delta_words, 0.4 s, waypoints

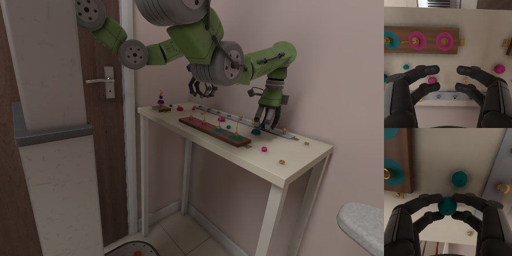R 285 222 685, 0 100 0, 64 0 77, 15, tips 19 -16 130, 18 15 130, -18 13 130, -18 -15 130. L 52 153 869, 0 100 0, -65 0 76, 28, tips 18 22 130, 18 -22 130, -18 -22 131, -18 22 130. Base. Camera 257, 2 32 95, 100 -7 0

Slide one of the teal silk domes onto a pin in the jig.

R left 68 up 45 near 26 ccw 25 close 15t500502499i500494497m500496498r500506497 L right 0 open 1t500500500i500500500m500500500r500500500
